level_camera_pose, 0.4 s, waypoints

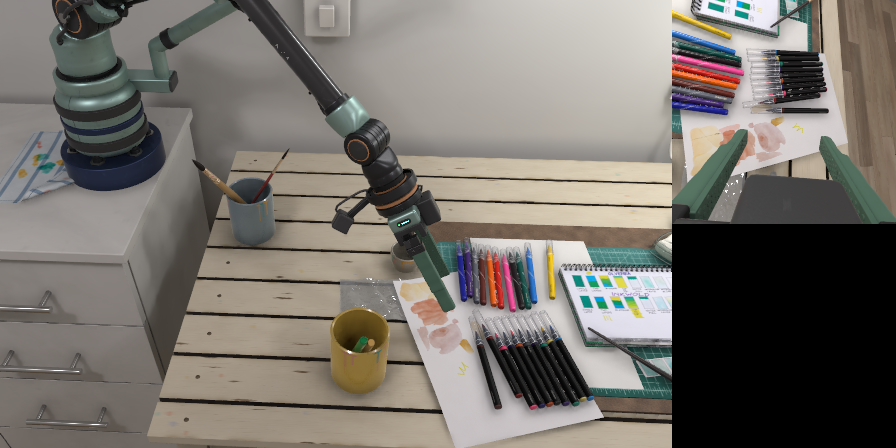R 152 596 556, 48 83 -28, -10 -27 -96, 80. Camera 1462, 0 66 75, 100 0 0
R538649389548583472490473404080

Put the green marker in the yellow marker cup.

R544662389539589477458495409080
